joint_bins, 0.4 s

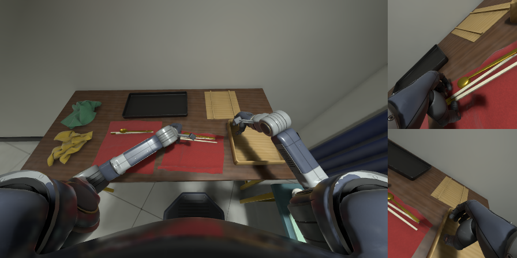R joints 77 42 -89 116 33 -73 34, 455 -212 133, 0 15 -99, 100 -1 0, 39, tips 15 20 125, 21 74 125, 4 74 125, -13 75 122, -27 76 110. L joints 48 36 -99 97 6 -67 55, 468 84 18, 0 0 -100, -100 8 0, 16, tips 17 -25 106, 17 -69 108, 6 -43 74, -10 -40 66, -21 -39 60. Torso joints 646. Base. Head 0 57. Camera 103 0 673, 54 0 -84, 0 -100 0

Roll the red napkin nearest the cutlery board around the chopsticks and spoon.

128 128 128 128 128 128 128 105 128 128 128 128 128 128 128 128 128 128 128 128 128 128 128 130 124 124 121 124 135 129 42 128 128 128 128 128 128 128 128 128 128 128 128 128 128 128 128 128 128 128 128 128
